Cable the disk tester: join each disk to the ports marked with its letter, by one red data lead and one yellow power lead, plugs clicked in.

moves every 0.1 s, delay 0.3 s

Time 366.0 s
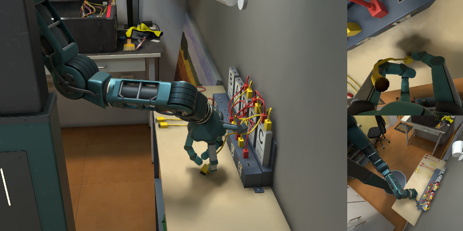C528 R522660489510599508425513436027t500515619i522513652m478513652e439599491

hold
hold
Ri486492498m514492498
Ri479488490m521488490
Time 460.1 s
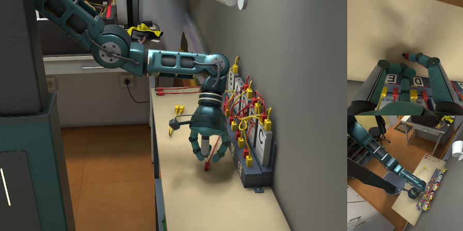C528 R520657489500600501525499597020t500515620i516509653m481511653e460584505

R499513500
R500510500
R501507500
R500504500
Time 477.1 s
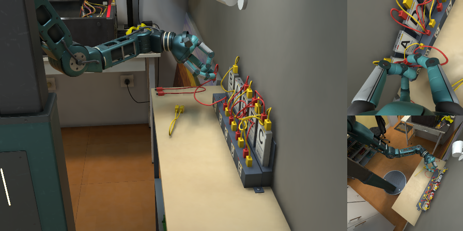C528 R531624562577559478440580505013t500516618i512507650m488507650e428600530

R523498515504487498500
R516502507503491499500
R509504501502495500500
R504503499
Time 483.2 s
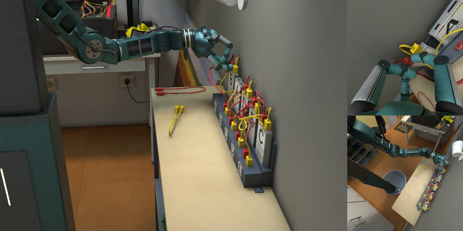C528 R546624579582558505443582495028t500516618i521512646m477513647e438594535

Ri489494501
Ri496498501m500500501
Ri502501500
Ri507504499
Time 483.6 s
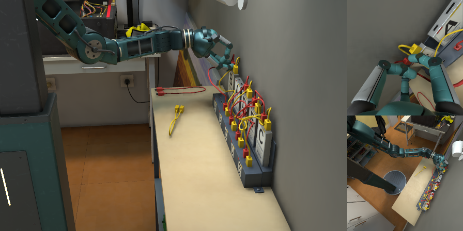C528 R546624579582558505443582495022t500516618i514508650m478513649e438594535

R499499501i511506498
R495499500i511506498
R490498499502503502500i510506498
R486497497505507504500i504502501m499500501
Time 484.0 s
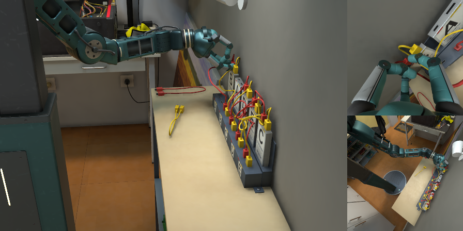C528 R546624579582558505443582495023t500516618i515509650m478512649e438594535

R482498497509509506500i495497503m499500502
R481501497511511508500i491495503m500500502
R481504496511512509500i492495502m500500502
R482505496511512509500i495497501
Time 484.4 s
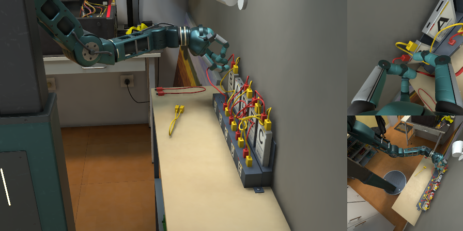C528 R542623578580560503440580503030t500517618i525514649m478513650e436595534

R482507496511512509500m500500501
R483508496511513509500
R483509496510513509500
R484509495511512508500
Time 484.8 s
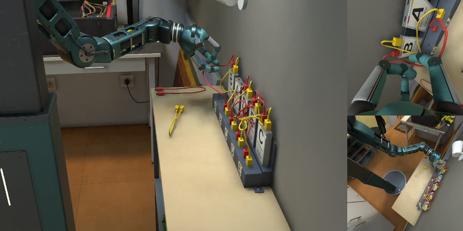C528 R534625576572569501433569527024t500516618i516509652m478513652e432597535

R484511495511512508500
R485512495511512509500
R486512495511512509500
R486513494511513509500
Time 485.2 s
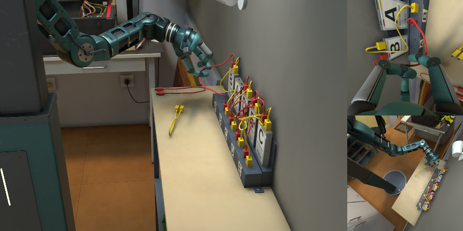C528 R526629575563577501432555549023t500517618i515509652m478513652e431597536

R486515494511513509500
R486515495511512509500
R486516495511512509500
R486516494510512509500
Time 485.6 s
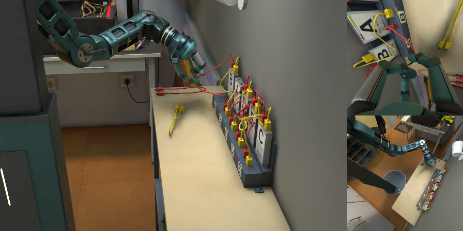C528 R520635573554584504437537569023t500516618i515509652m478513652e431597536

R486517494510512509500i503502502
R486518494511512509500
R485520494511512509500
R485521494511512509500
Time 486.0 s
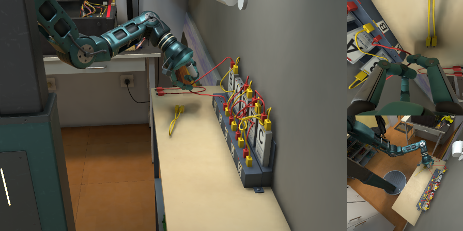C528 R514641571544589509448517584019t500517618i510506649m478513652e431597535

R490518495511512508500
R492518495511512509500
R494516496511512509500
R496513496511512508500
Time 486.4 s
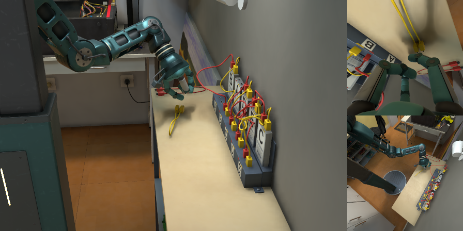C528 R508650569536592518463497593023t500516618i515509652m478513652e431598532

R498509497508509506500
R499506499505505504500
R500503500
hold
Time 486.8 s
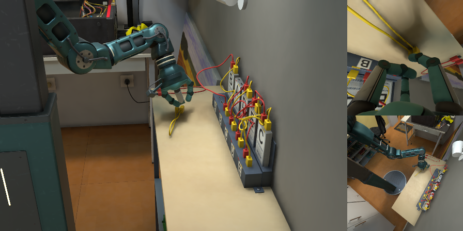C528 R505656567529592527481478596023t500516618i515509652m478513652e432599529

hold
hold
R500506500
R500513500
R500514500
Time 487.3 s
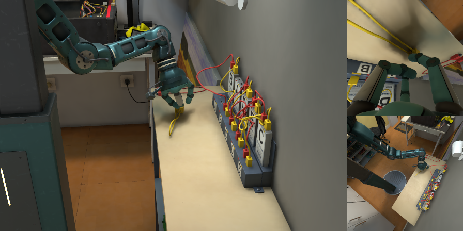C528 R505657567528592529484475595023t500517618i515509652m478513652e433599528

R501510500
R504506499
R508504498i502501501
R512502497i503502501
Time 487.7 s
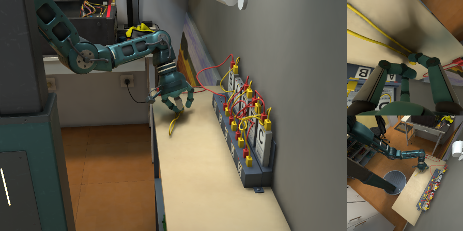C528 R505661567527592528484475595023t500516618i515509652m478513652e433598529

R514501496
R515501495
R516501495i501500501
R516501495i499500501
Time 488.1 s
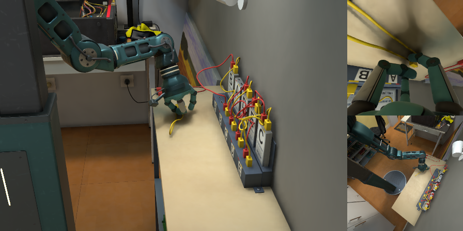C528 R508663566527592529483475595023t500517618i516509652m478513652e436597529

R516501496i498499501
R513501496i497499500
R511500497
R505497499
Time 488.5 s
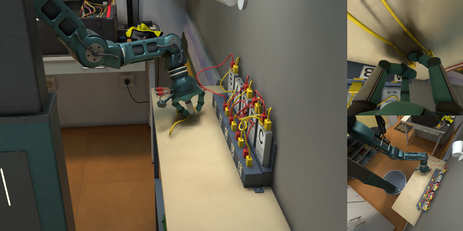C528 R515663564527592529484475595024t500516618i516509653m478513652e441594530

R500492500i501500499
R497485501i501501500
R498480501
R500486501
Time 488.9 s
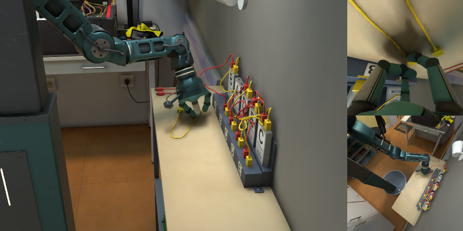C528 R519663563527592529484475595022t500516618i514508653m478513652e445591531

R500495500
hold
hold
R497496500504502501500
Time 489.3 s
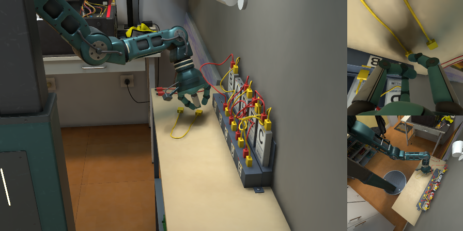C528 R518656563528592529483475595023t500517618i515509653m478513652e443593530

R492492499509504503500
R479493499514505504500
R466497501517506504500
R459500506516507507500
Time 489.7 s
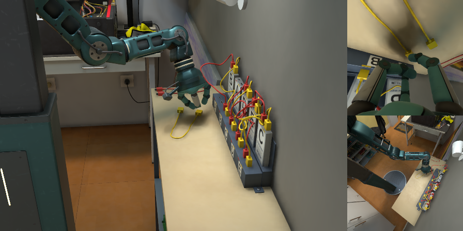C528 R518656563527591530485473595023t500516618i515509653m478513652e443593529

R463502511513507511500
R484508514507507515500
R505513512501506517500
R513511507499504514500
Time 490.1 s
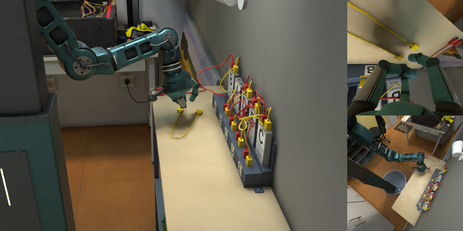C528 R506654565525585547495453588023t500516618i515509653m478513652e433601522

R507509502499502509500
R501505500499501504500
hold
hold
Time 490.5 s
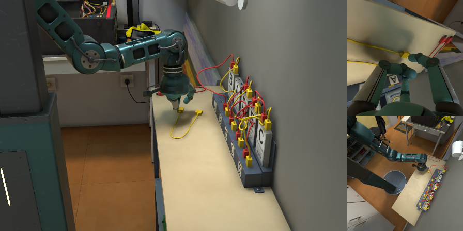C528 R503658570511586550514449585023t500516618i515509653m478513652e441596525

hold
hold
hold
hold
